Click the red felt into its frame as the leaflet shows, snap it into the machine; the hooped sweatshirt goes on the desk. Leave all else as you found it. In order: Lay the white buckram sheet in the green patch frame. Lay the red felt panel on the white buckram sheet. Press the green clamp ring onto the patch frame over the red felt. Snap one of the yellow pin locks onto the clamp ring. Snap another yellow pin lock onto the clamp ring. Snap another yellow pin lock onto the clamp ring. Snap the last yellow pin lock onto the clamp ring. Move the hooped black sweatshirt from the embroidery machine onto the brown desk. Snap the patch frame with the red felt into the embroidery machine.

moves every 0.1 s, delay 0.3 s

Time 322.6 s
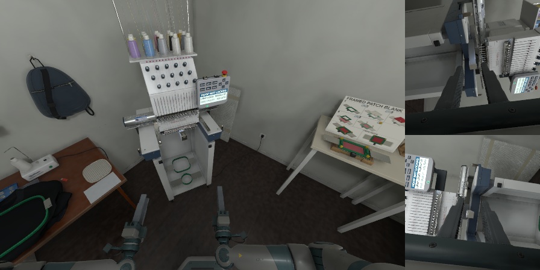C543 R521675335501500600501600500034e605648260 L427675326501500600499400500035e364624251 E500543

B523442467
B521446470
B519452473
B517458476
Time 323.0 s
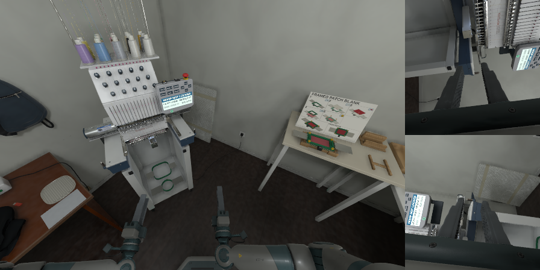C543 R521675335501500600500600500034e604648259 L427675325501500600500400500035e363624251 E500543

B514464479
B511471484
B509479489
B506488493
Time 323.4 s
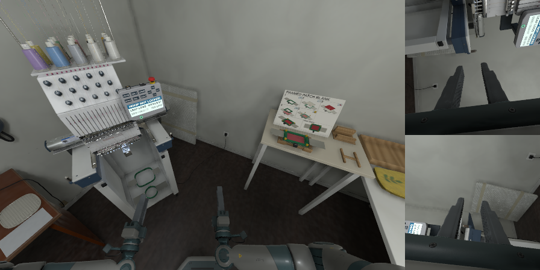C543 R521675335501500600500600500034e599648259 L426675325501500600500400500035e359624248 E500543

hold
B504497497
B509492493
B516485488
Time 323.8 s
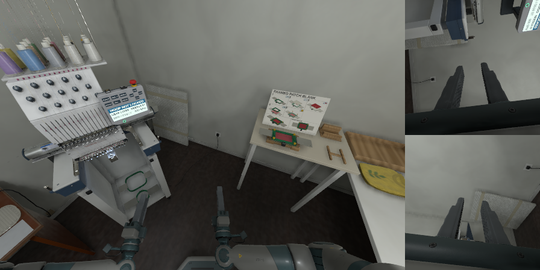C543 R521675335501500600500600500034e599648259 L426675325500500600500400500035e358624248 E500543

B523478484
B530473480
B535468477
B538464473
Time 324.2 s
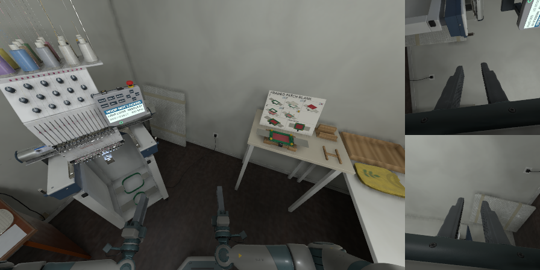C543 R522675336502500600501600500034e604648262 L428675327501500600499400500035e363625252 E500543

B542460470
B545458467
B548455466
B550453464
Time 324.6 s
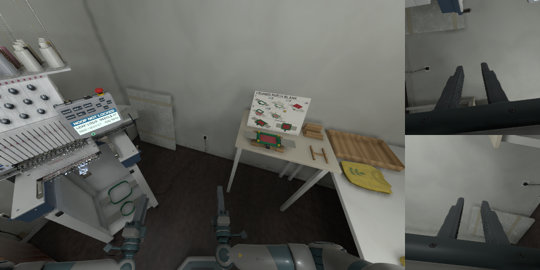C543 R522675335501500600501600500034e604648261 L427675326501500600499400500035e363624252 E500543

B551452464
B551452464
B550452464
B548454465
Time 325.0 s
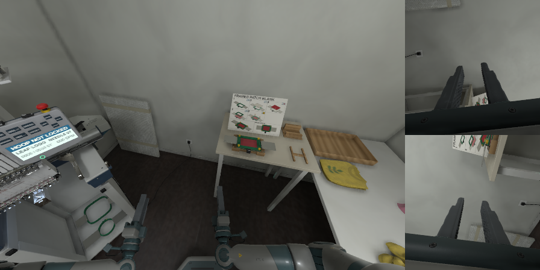C543 R521675335501500600501600500034e601648260 L427675326501500600499400500035e360624248 E500543

B546456467
B543459469
B540463472
B535468475
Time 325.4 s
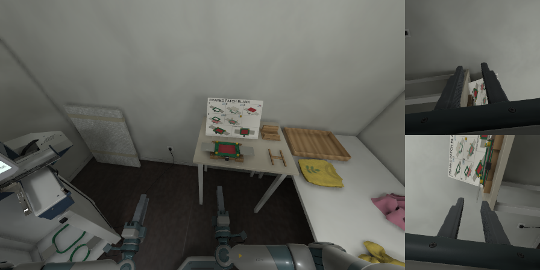C543 R521675335501500600501600500034e603648260 L427675325501500600499400500035e362624252 E500543

B530472479
B524478482
B518484487
B512489491
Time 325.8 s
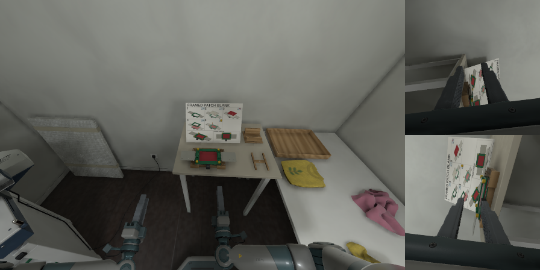C543 R521675335501500600500600500034e601648260 L426675325501500600500400500035e360624249 E500543

hold
hold
hold
hold
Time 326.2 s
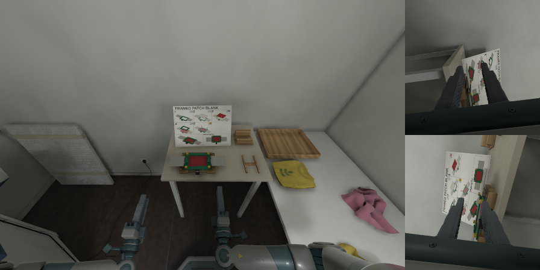C543 R521675335501500600500600500034e600648259 L427675325501500600500400500035e359624247 E500543

hold
hold
hold
hold
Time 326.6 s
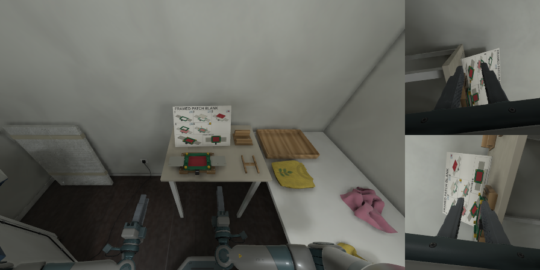C543 R521675335501500600501600500034e601648260 L427675326501500600499400500035e360624249 E500543

hold
hold
hold
hold
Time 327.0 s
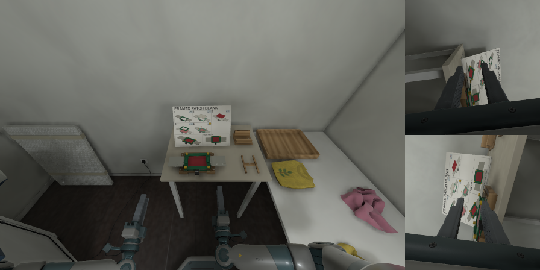C543 R521675335501500600500600500034e600648260 L427675326501500600499400500035e359624248 E500543

R492503506500500500496
R482507513
R470512522
R462515527500499500500
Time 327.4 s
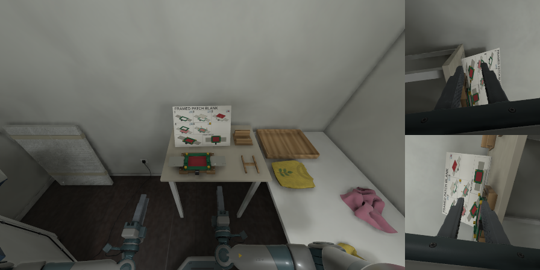C543 R521675336501500600501600500031e600648260 L427675326501500600499400500035e359624248 E500543

R457517531e455508521
R455518533e452506522
R457517532500499501500e452504521
R460517529e454502517
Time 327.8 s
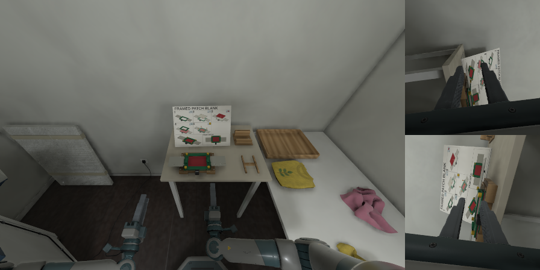C543 R509680344501500600501600500030e588651265 L427675326501500600499400500035e360624248 E500543

R468513523
R476510516499499500500
R487505509
hold
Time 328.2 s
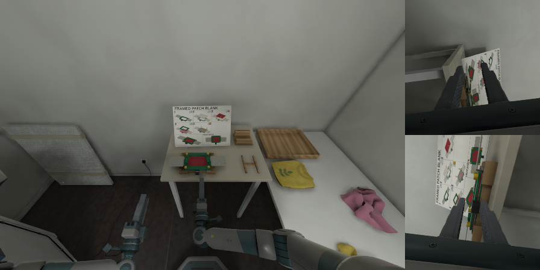C543 R496686355500499600500600501030e572653271 L427675326501500600499400500035e360624248 E500543

hold
hold
hold
hold
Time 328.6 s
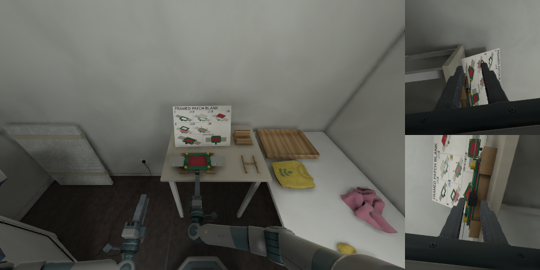C543 R492687357500500600500600500030e568653272 L427675326501500600499400500035e360624248 E500543

hold
hold
R502500499
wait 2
R501499499
hold
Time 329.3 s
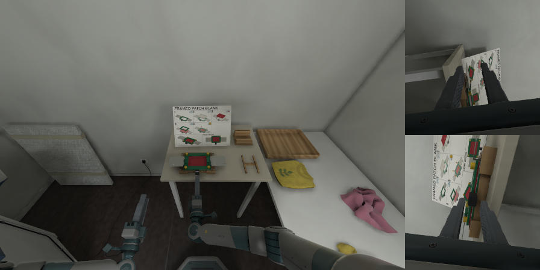C543 R492687357500500600500600500030e568653272 L427675326501500600499400500035e360624248 E500543

hold
R501498507
R501498515
R501498522
R500499523
R501499522
R500498519
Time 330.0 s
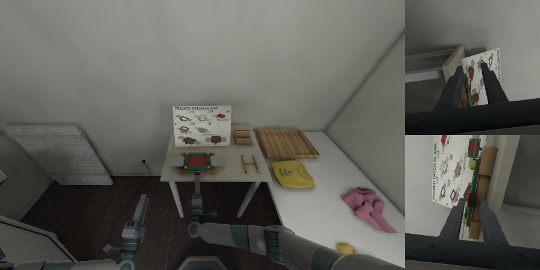C543 R492687361500500600500600500030e567652275 L427675326501500600499400500035e360624248 E500543

R501498513
hold
hold
hold
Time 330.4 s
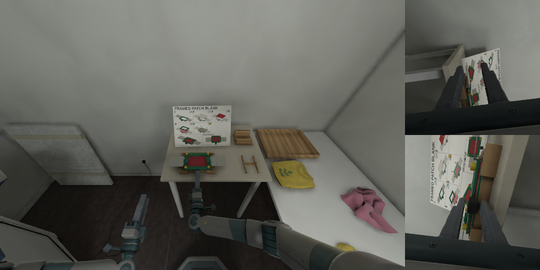C543 R492687368500500600500600500030e566651278 L427675326501500600499400500035e360624248 E500543

hold
R501499499500500501470
hold
hold
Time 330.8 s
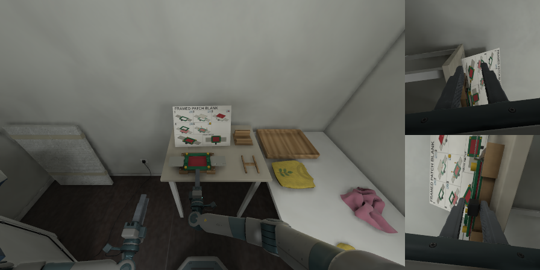C543 R492687369500500600500600500030e566650278 L427675326501500600499400500035e360624248 E500543

hold
R502493499
R502482498
R509474491e520496503
R519469480
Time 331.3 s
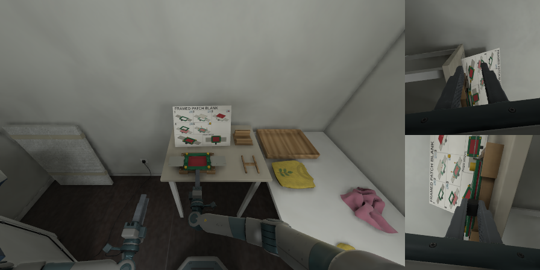C543 R492687369499501600500600499019e566650278 L427675326501500600499400500035e360624248 E500543

R531472467
R540477458
R545482452
R547485450
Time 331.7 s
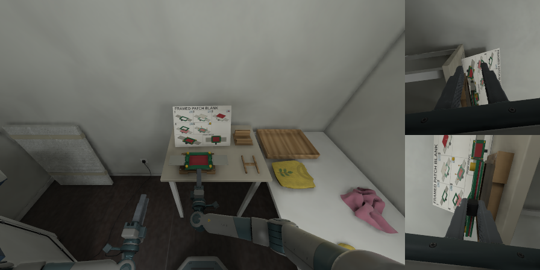C543 R497679363499502600499600498019e576650276 L427675325501500600499400500035e360624248 E500543

R547486450502501500500e547495473
R546487452e545492474
R540488458e538492477
R532490466e530493481
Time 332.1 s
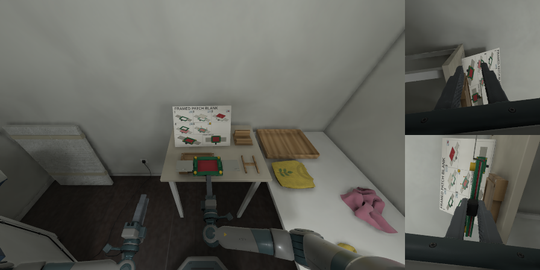C543 R512674348499502600499600498019e593649267 L427675326501500600499400500035e359624248 E500543

R521493477
R512496488
hold
hold
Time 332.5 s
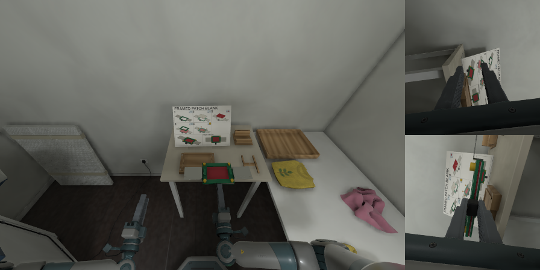C543 R523671335500502600499600498019e604646260 L427675326501500600499400500035e359624248 E500543

R501498499502500500500
hold
R501498499503500500500
hold
R500498499
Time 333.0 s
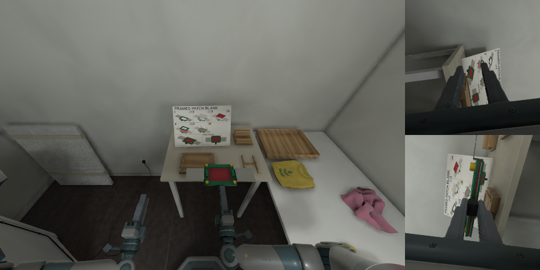C543 R524671334500501600500600499019e605646259 L427675326501500600499400500035e359624248 E500543

hold
hold
hold
B496502502
